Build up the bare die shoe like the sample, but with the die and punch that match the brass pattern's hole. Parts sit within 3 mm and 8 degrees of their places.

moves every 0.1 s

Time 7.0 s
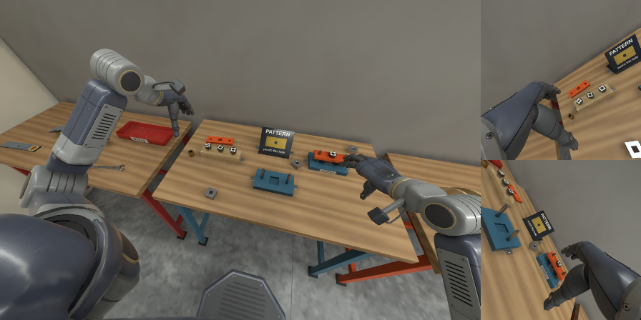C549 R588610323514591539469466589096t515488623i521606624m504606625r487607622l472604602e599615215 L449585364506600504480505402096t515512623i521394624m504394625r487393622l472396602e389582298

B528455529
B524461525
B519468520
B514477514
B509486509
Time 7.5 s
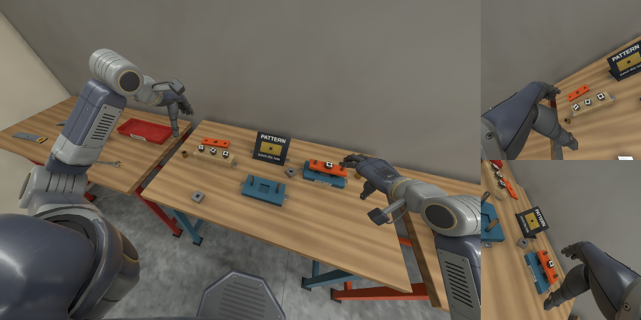C549 R587610323514591539469466589096t515488623i521606624m504606625r487607622l472604602e601615216 L448584364505600504480505402096t515512623i521394624m504394625r487393622l472396602e390582298

B503494504
hold
hold
hold
hold
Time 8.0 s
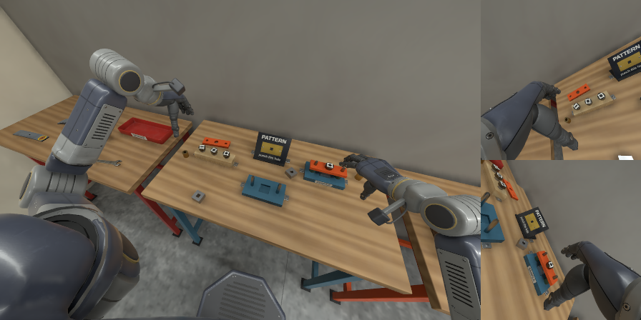C549 R588610323515591540469466589096t515488623i521606624m504606625r487607622l472604602e603615217 L449585364506600504480505402096t515512623i521394624m504394625r487393622l472396602e392582299

hold
hold
hold
hold
hold
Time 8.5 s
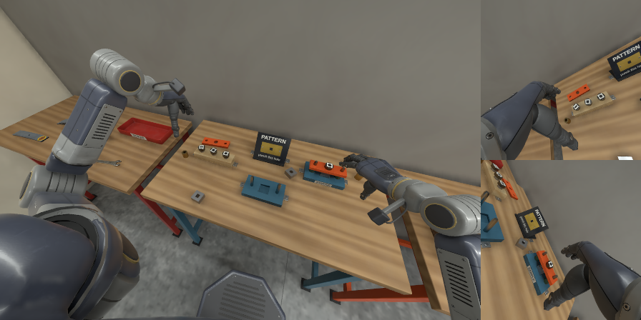C549 R588610323515591540469466589096t515488623i521606624m504606625r487607622l472604602e602615217 L449585364506600504480505402096t515512623i521394624m504394625r487393622l472396602e392582298

L495512505502502503500t500496501i500504501m500504500r500504500l500503502
L491525512503505506500t500489501i500512501m500512500r500512500l500509505
L486537518504508508500t500489501i500514501m500512500r500512500
L483544522505509510500t500488500i500511500m500512500r500512500l501509504e500521486
L481548524505510512500t500489500i500511500m500512500r500512500l501510503e500519487
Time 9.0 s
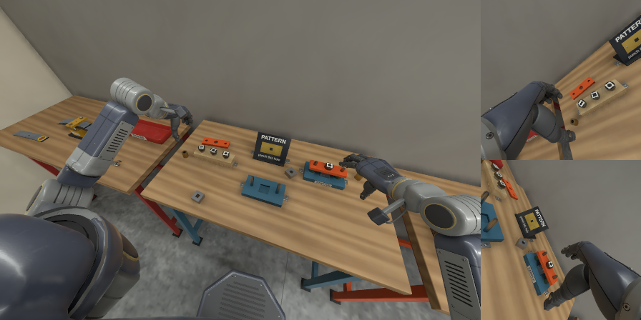C549 R588610323515591540469466589096t515488623i521606624m504606625r487607622l472604602e602615217 L442603374493599510467507406073t515497624i521410626m504409625r488409622l472407608e391590293

L480549524505510512500t500488500i500511500m500512500r500512500l500510502e502518489
L481549524505510512500t500488500i500510500m500512500r500511500e504517491
L482549524504510512500t500490500i500503500m500502500r500505500l500505500e505514494
L482549523504509513500t500499500i500502500m500502500r500502500e506512498
L483548522504509512500t500497500i500504500m500502500r500502500l500504500e507511500
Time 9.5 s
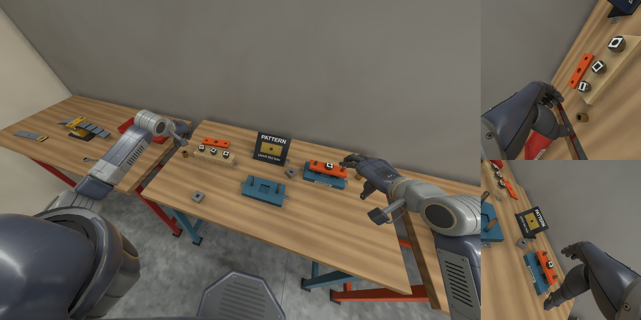C549 R588610323515591540469466589096t515488623i521606624m504606625r487607622l472604602e602615217 L431630388473594520449503414049t515485625i521421626m504420625r488420622l473418609e393598290

L487541516503508510500t501483497i500512498m500508499
L492532510502505508500t500495500i500503500m500502500
L496518505501503504500t500504500i500497500
L499506501
hold
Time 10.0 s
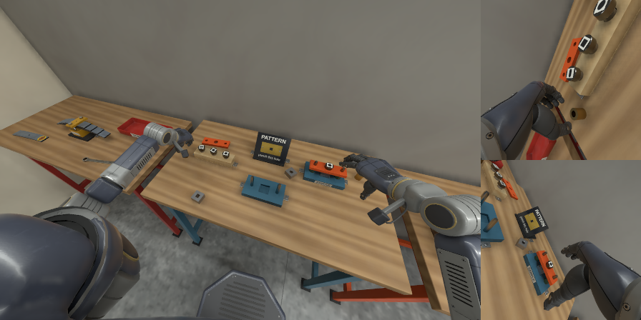C549 R588610323515591540469466589096t515488623i521606624m504606625r487607622l472604602e602615217 L427642392466591524443500418043t515482624i521424625m504423625r488422622l472420609e396602290

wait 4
L500499498
L500498498
hold
hold
hold
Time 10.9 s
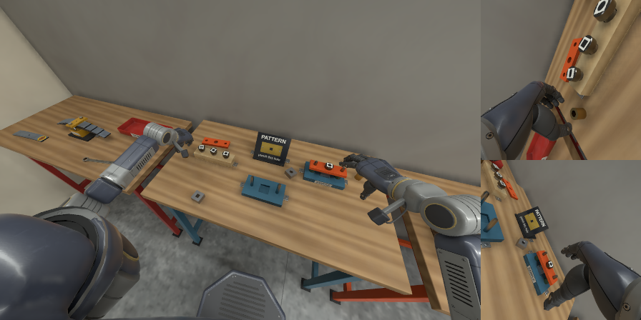C549 R588610323515591540469466589096t515488623i521606624m504606625r487607622l472604602e602615217 L427641392466591524443500418046t515483624i521423625m504423625r488422622l472420609e396602289

L500509497
L499519496
L499523497
L499521498
L501513499
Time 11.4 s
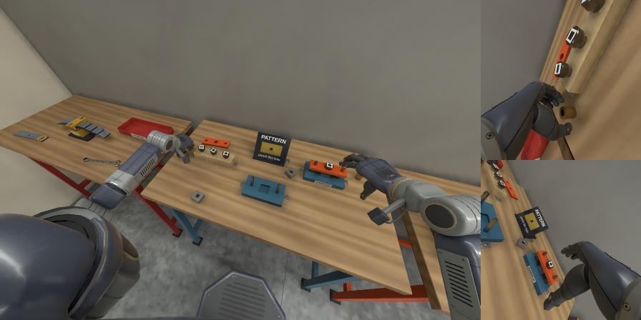C549 R588610323515591540469466589096t515488623i521606624m504606625r487607622l472604602e602615217 L427650391466591524443500418046t515483624i521423625m504423625r488422622l472420609e398606287

L501504499
L500500499
hold
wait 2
Lt500492500i500508500m500509500r500509500l500508500
Lt500488500i500512500m500512500r500512500l500512500
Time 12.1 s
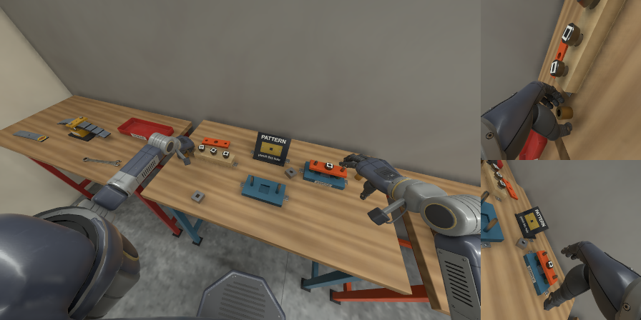C549 R588610323515591540469466589096t515488623i521606624m504606625r487607622l472604602e602615217 L427652391466591524443500418042t515482624i521425625m504425625r488424622l472422609e398607287

Lt500489500i500512500m500512500r500512500l500512500
Lt500490500i500511500m500508500r500511500l500511500
Lt500501500i500503500m500505500r500505500l500505500
Lt500499499m500501499r500505500l501505500
Lt501492497i500504498m500501498
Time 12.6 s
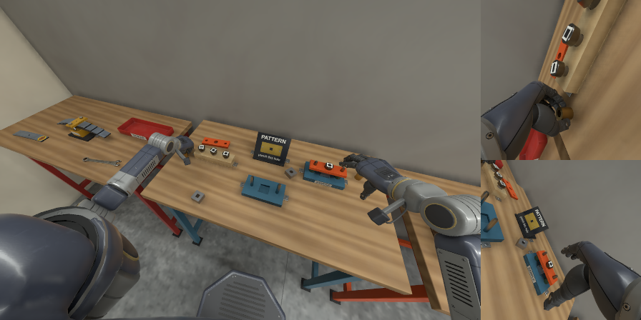C549 R588610323515591540469466589096t515488623i521606624m504606625r487607622l472604602e602615217 L427652391466591524443500418023t515475625i521436626m504437626r488439622l472437609e398607287

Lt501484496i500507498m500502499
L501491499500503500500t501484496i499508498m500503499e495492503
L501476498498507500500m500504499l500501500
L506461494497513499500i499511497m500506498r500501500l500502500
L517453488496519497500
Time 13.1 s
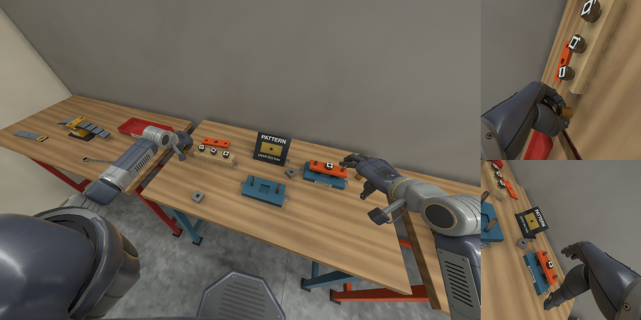C549 R588610323515591540469466589096t515488623i521606624m504606625r487607622l472604602e602615217 L428645391468591525437499423021t515471624i521435626m504436625r488441622l473440609e394601288

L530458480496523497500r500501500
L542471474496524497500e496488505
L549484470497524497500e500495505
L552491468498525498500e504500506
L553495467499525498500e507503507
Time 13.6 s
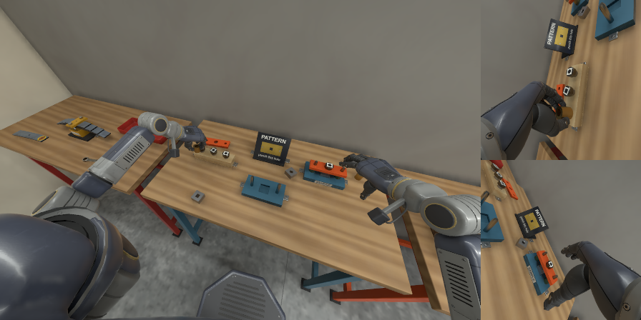C549 R588610323515591540469466589096t515488623i521606624m504606625r487607622l472604602e602615217 L451629377486594530408499461020t515471624i521436626m503437625r488442622l473441609e393596291

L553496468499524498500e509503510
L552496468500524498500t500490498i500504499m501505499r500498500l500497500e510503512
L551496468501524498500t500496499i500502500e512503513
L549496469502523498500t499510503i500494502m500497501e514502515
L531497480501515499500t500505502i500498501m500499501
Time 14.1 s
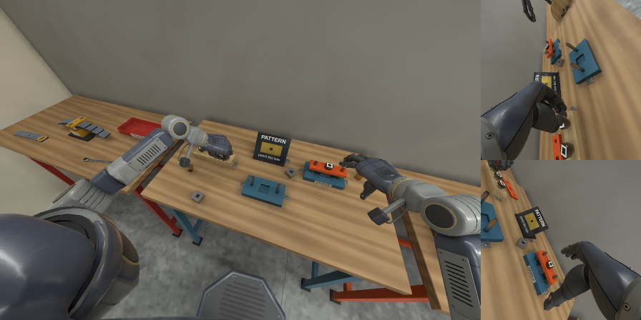C549 R588610323515591540469466589096t515488623i521606624m504606625r487607622l472604602e602615217 L480627360503594534400501506001t516459621i521444624m504442624r488441622l473438609e398597297

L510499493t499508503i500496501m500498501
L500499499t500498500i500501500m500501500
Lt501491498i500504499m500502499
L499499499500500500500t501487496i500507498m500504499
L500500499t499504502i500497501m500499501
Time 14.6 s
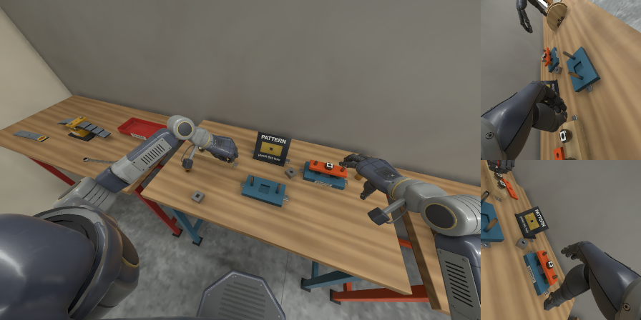C549 R588610323515591540469466589096t515488623i521606624m504606625r487607622l472604602e602615217 L483627358505594533401501511000t516457621i521445624m504443624r488440622l473438609e399597298

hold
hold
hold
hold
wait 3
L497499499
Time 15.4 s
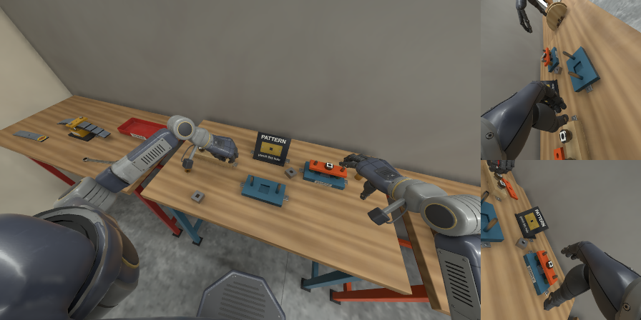C549 R588610323515591540469466589096t515488623i521606624m504606625r487607622l472604602e602615217 L483627358505594533401501511010t514465625i521440625m504441625r488440622l473438609e399597298

L486501502499499500500t501509500i500492500m500491500r500491500l500492500
L472503505498498500500t501518500i500483500m500486500r500483500l500484500
L459505508497497500500i500484500m500486500l499485500
L449506510496496500500t500510500m500490500r500490500l500490500e487498484
L445507510496496501500e487495486
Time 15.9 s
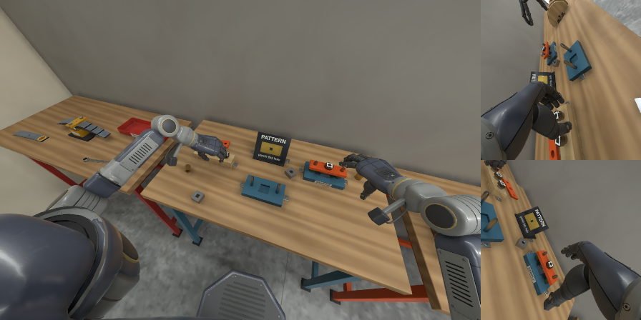C549 R588610323515591540469466589096t515488623i521606624m504606625r487607622l472604602e602615217 L469629361504595530400502507041t515481625i521424625m504426625r487425622l472423610e394598292

L444508511496496501500e489495489
L445508511495495501500e492496492
L448509510495495501500e494495495
L459512507497497501500e497497497
L472513505498498501500e500500499
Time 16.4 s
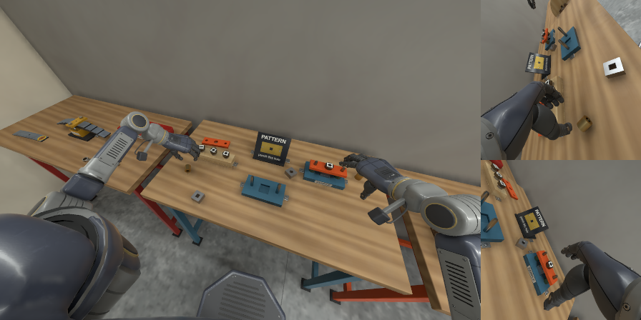C549 R588610323515591540469466589096t515488623i521606624m504606625r487607622l472604602e603615217 L438634367501598522400501498046t515484625i521423625m504423625r487422622l472420610e390596287

L486510502e501501501
L497504500
L501501499
hold
hold
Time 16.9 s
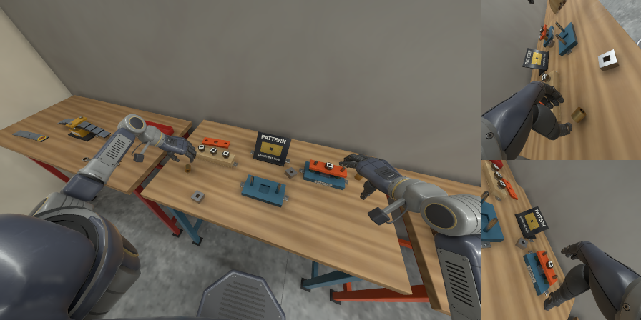C549 R588610323515591540469466589096t515488623i521606624m504606625r487607622l472604602e602615217 L435637368500598521400500498046t515483625i521423625m504423625r487422622l472420610e390596287

hold
L500500500494498499500
L500501501488496498500
L500503502483495498500
L500504503479495498500
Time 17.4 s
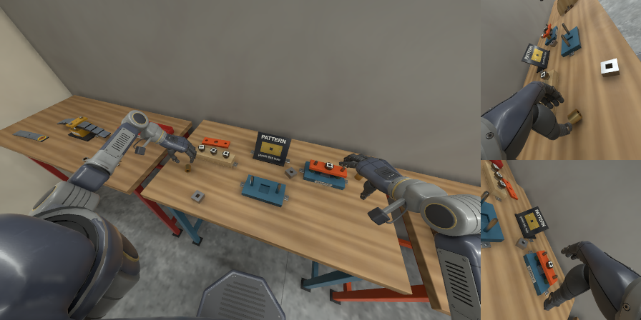C549 R588610323515591540469466589096t515488623i521606624m504606625r487607622l472604602e603615217 L435639368502600501400502491046t515483625i521423625m504423625r487422622l472420610e393594293

L500504503477494497500
L500505502478494498500
L500504501482495499500
L500504501486496499500
L500503500492498500500
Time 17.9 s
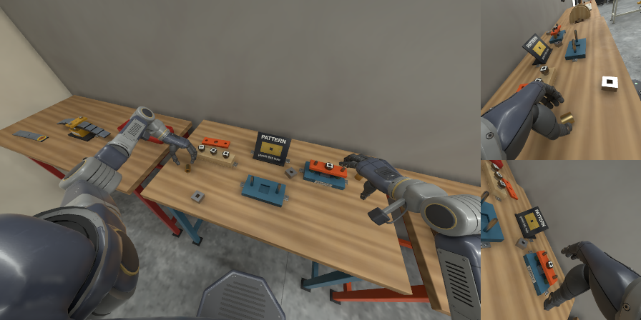C549 R588610323515591540469466589096t515488623i521606624m504606625r487607622l472604602e602615217 L435641368507594467402500482046t515483625i521423625m504423625r487422622l472420610e403588307

L500502499
L500501499
hold
hold
hold
L500506498
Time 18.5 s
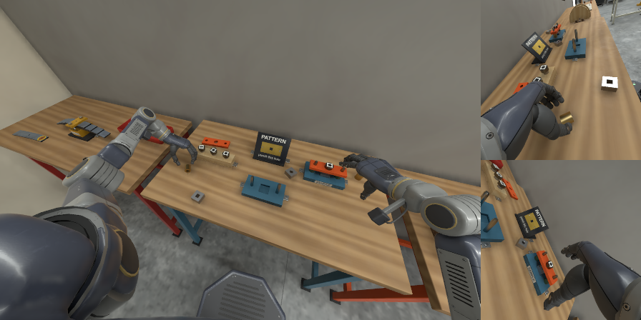C549 R588610323515591540469466589096t515488623i521606624m504606625r487607622l472604602e602615217 L435642368506594466402500482046t515483625i521423625m504423625r487422622l472420610e404588309

L500513498
L500517498e505503502
L500516498e505502503
L500515499
L501513499
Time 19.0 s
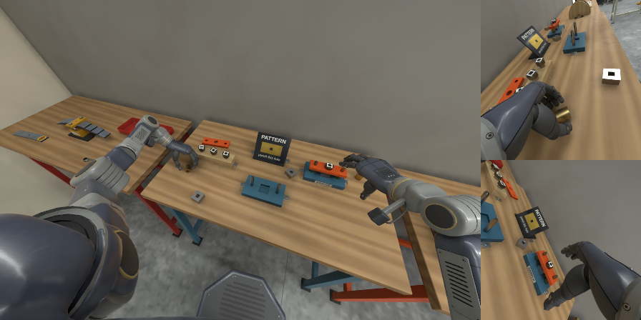C549 R588610323515591540469466589096t515488623i521606624m504606625r487607622l472604602e602615217 L435650368506594466402500482046t515483625i521423625m504423625r487422622l472420610e407590309

L500507498
hold
L500501498500499500500
hold
hold
Lt500494500i500504500m500504500r500504500l500502500
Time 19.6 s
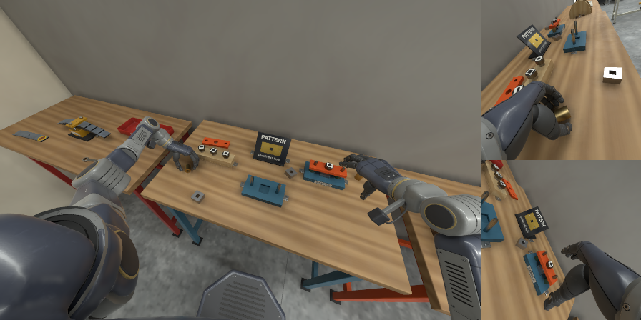C549 R588610323515591540469466589096t515488623i521606624m504606625r487607622l472604602e602615217 L435652368507594467402500481046t515483625i521423625m504423625r488422622l472420610e407591309

Lt500486500i500512500m500512500r500512500l500510500
Lt500486500i500512500m500512500
Lt500488500i500512500m500513500r500512500l500510499
Lt500499499i500499500m500498500r500504500
Lt501492496i500501498m500498498l500503500
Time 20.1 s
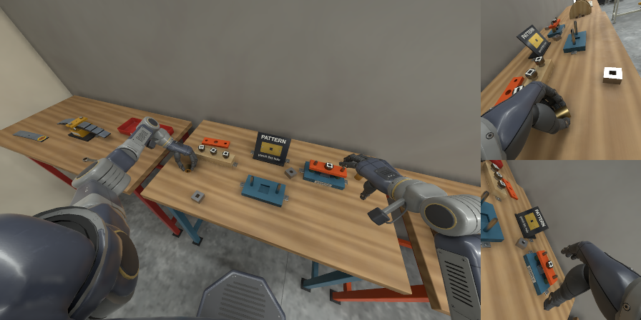C549 R588610323515591540469466589096t515488623i521606624m504606625r487607622l472604602e602615217 L435652368507594467402500481023t515473626i521434626m504435626r488436622l472433609e407591309

Lt501483493i500505497m500500497r500498500
Lt501483494i500508497m500504498
L499498499i500511497m500507498r499500501l500501500
L499488499t501487496i500512497r499501501
L499477499t501490498i500510498
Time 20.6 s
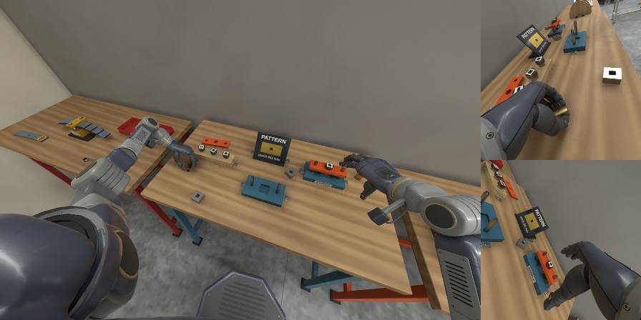C549 R588610323515591540469466589096t515488623i521606624m504606625r487607622l472604602e602615217 L435650368506594466402500481021t515468623i521433625m504432625r487435622l472434609e406591309

L500471498t501493499i499507499m500505499r500502499
L501472498t501490497m500504499
L501482499t502486496i500507498
L501492499t502485495i500508498m500504499
Lt502484495i500509497
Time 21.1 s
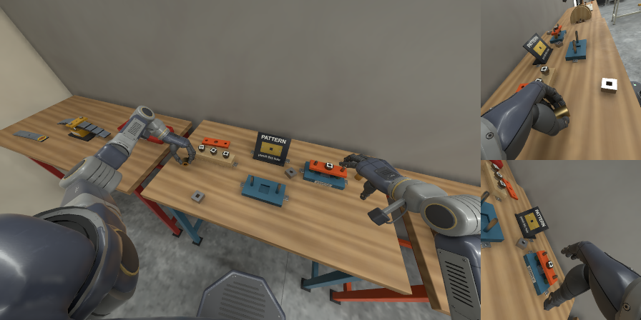C549 R588610323515591540469466589096t515488623i521606624m504606625r487607622l472604602e602615217 L435640368506594466402500481021t515470624i521433625m504433625r487437621l472434609e403588308

Lt502483495i500511497m500507498r500501500l500502500
hold
hold
hold
L509497495506500502500e489502489
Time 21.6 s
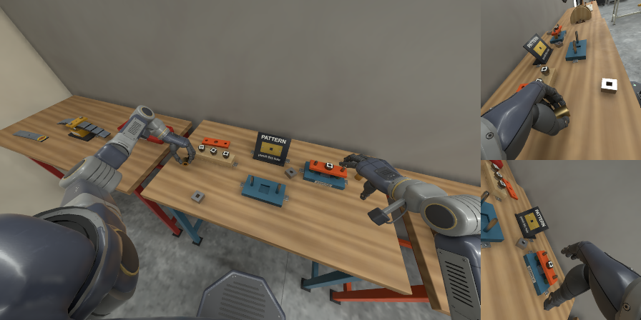C549 R588610323515591540469466589096t515488623i521606624m504606625r487607622l472604602e602615217 L435640368506594467402500481021t515469624i521434625m504433625r487438621l472436609e403588308

L520495491512500504500e480508477
L528493486516499504500e479513472
L533492484518499505500e482513471
L536492483520499506500
L539492483522499505500
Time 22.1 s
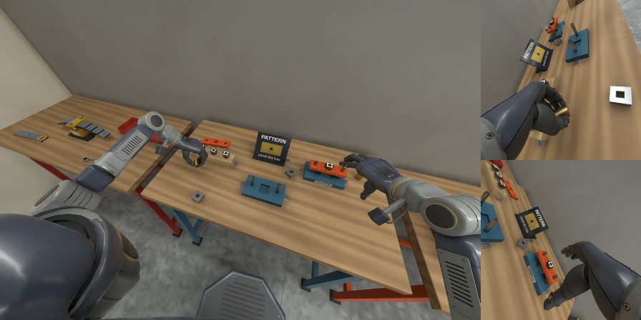C549 R588610323515591540469466589096t515488623i521606624m504606625r487607622l472604602e602615217 L451637362496600500402496479021t515469624i521434625m504434625r487438621l472436609e393593294

L540492482523499505500
L540492482523499506500e496509484
L540492482523499505500e499508490
L539493482523500505500e504512494
L539494482522500505500
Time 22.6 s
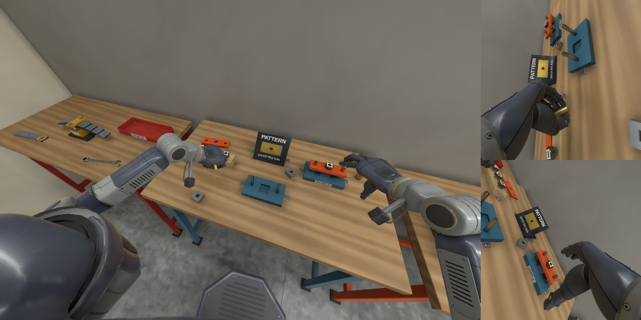C549 R588610323515591540469466589096t515488623i521606624m504606625r487607622l472604602e602615217 L470633356487591538403496475021t515469624i521434625m504434625r487438621l472436609e392600286

L539494483523499505500
L538494484523499506500
L538494484523499506500
L538495485524499505500
L537495485524499505500
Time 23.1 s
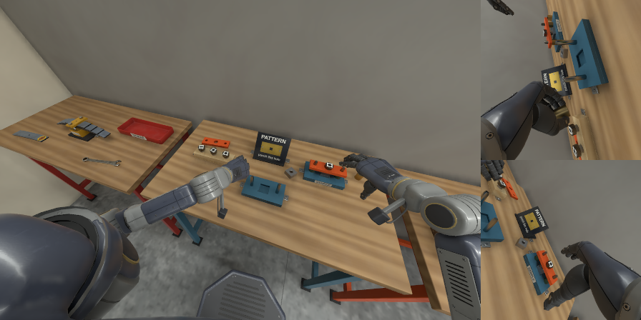C549 R588610323515591539469466589096t515488623i521606624m504606625r487607622l472604602e602615217 L493630347477562575404499472021t516469624i521434625m504434625r487438621l472436609e406615285

L536495485523499505500
L536497486523500505500
L530502489520500504500
L521507491516500503500
L510507495509500502500
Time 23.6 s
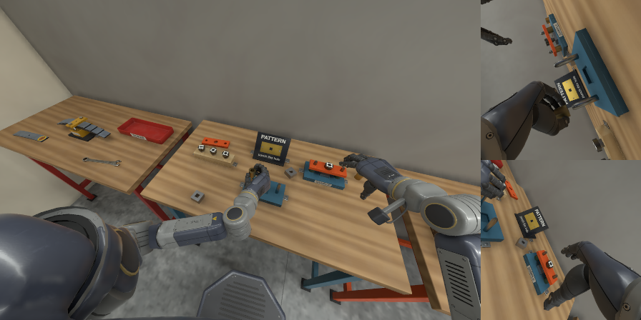C549 R588610323515591540469466589096t515488623i521606624m504606625r487607622l472604602e602615217 L509630342473531591404502472021t516469624i521434625m504434625r487438621l472436609e421626283

L502504498504500501500
hold
hold
hold
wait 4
L498500499
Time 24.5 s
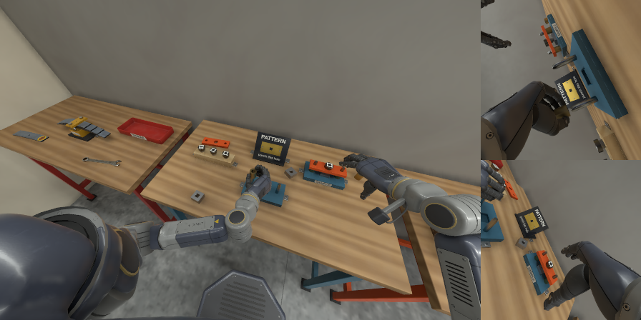C549 R588610323515591540469466589096t515488623i521606624m504606625r487607622l472604602e602615217 L510630342473530592404502471021t516469624i521434625m504434625r487438621l472436609e422626282

Lt500484495i499511497m501507498
hold
hold
L498501500
L498503501500500501500
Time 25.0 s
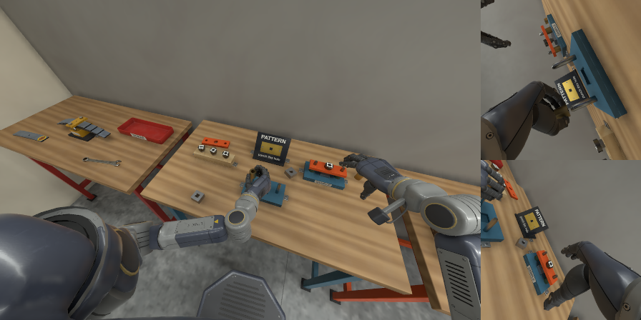C549 R588610323515591540469466589096t515488623i521606624m504606625r487607622l472604602e602615217 L509631342473530592404502471021t515470624i521434625m505434625r487438621l472436609e422626282

L498505501
L499506500
L499508499
L499511499
L499514499
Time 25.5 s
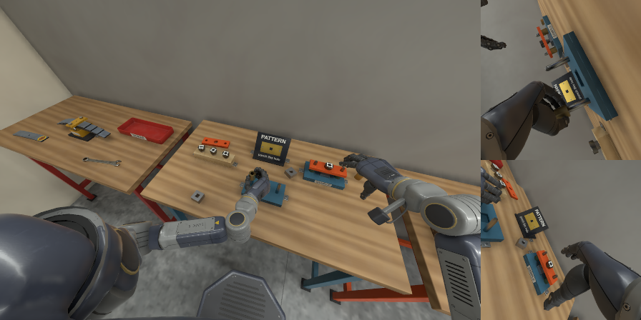C549 R588610323515591540469466589096t515488623i521606624m504606625r487607622l472604602e602615217 L509635342473529592404501472021t515469624i521434625m505434625r487438621l472436609e421626282

L499514499499500500500
L499512499497500499500
L499510499495500498500
L499509500494500498500
L498508500494500498500
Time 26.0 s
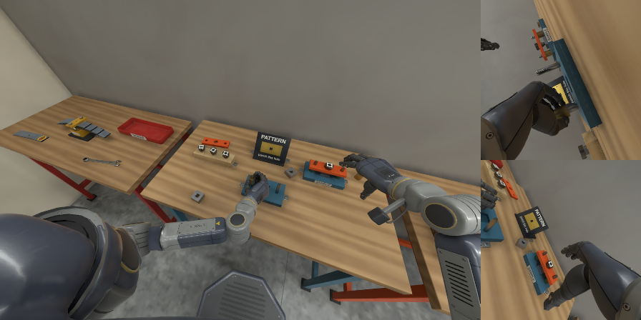C549 R588610323515591540469466589096t515488623i521606624m504606625r487607622l472604602e602615217 L509642342474536590404501472021t515469624i521434625m505434625r487438621l472436609e420626282

L498508500494500498500
L499508500495500498500
L499508500495500499500
L498508499496500499500
L499504499498500499500
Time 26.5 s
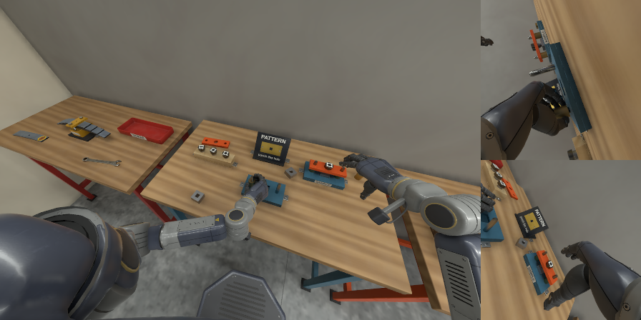C549 R588610323515591540469466589096t515488623i521606624m504606625r487607622l472604602e602615217 L509647342475544586404500472021t515469624i521434625m505434625r487438621l472436609e420626281

hold
hold
R509505506499498498500t500504501i500496501m500496500r500496500l500497502 Lt501488497i499509498m500505498
R520512515498496495500t500512501i500488501m500488500r500488500l500491505 Lt500496499i500503499m500502499
R530518523497494493500i500487501m500488500r500488500 L499499500t500501500i500499500m500499500r500499500l500499500
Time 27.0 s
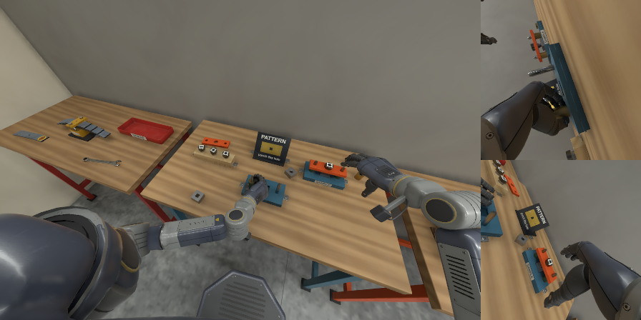C549 R592613326516591538465469588092t515493624i521600626m504601625r488601622l472601604e604613219 L509648342475545586404501472022t515470624i521433625m504433625r487438621l472436609e420626281

R536521527496492492500t500512500i500489500m500488500r500488500l501491504 Lt500502500i500498500m500498500r500497500l500497500
R539523529496491491500t500512500i500489500m500488500r500488500l501490503 Lt500503500i500497500m500497500r500496500l500496500
R540523530496492490500t500513500i500489500m500488500r500488500l500490502 L499496499t500504500i500496500m500496500r500495500l500495500
R540524530495492491500t500511500i500489500m500488500r500489500 L499486499t500509500i500493500m500494500r500489500l500488500
R540524529495492491500t500510500i500497500m500498500r500495500l500495500e512480532 L499475499i500495500m500495500
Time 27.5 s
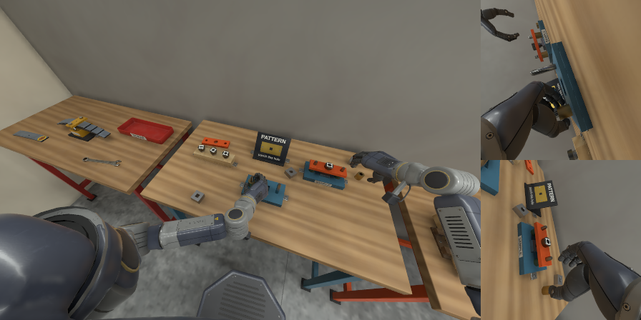C549 R612624341525591534449482584056t515511624i521582626m504583625r488583622l472586609e612605231 L509646342475545585404501471030t515474624i521429625m504429625r487433621l472431609e420626282

R539524529495492491500t500501500i500498500m500498500r500498500 L498468499499499498500
R537524527495492491500t500504499i500495499m500497499r500498500l500496500 L496464500497499495500
R528524520496493493500t501517497i500487498m500492499 L487461502493498490500t500501500
R518521513497495495500t500504500i500498500m500499500 L476460505490496485500
R507513506t500495501i500504501m500501501 L463468508489495483500
